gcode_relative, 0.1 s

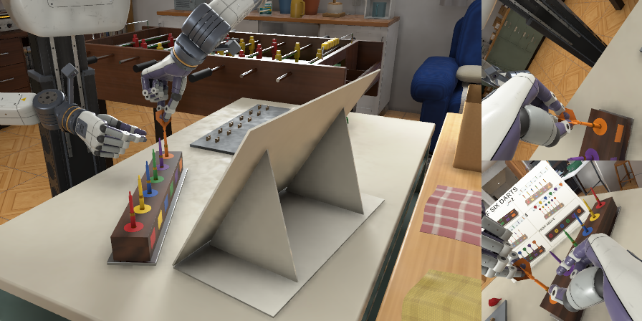R 410 -16 105, 44 85 -28, 89 -46 0, 7, tips 15 31 124, 15 63 126, 7 43 74, -10 40 66, -22 39 59. L 432 33 149, -4 -23 -97, 99 12 -7, 0, tips 15 -38 124, 17 -52 125, 6 -45 62, -10 -43 56, -22 -42 50. Base. Camera 1279 -425 448, -72 57 -40, 62 78 0

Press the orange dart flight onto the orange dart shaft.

T1 G91 G1 X0.0 Y0.0 Z0.0 A0.0 B0.0 C0.0 S7.8
T2 G91 G1 X0.0 Y-0.2 Z-0.8
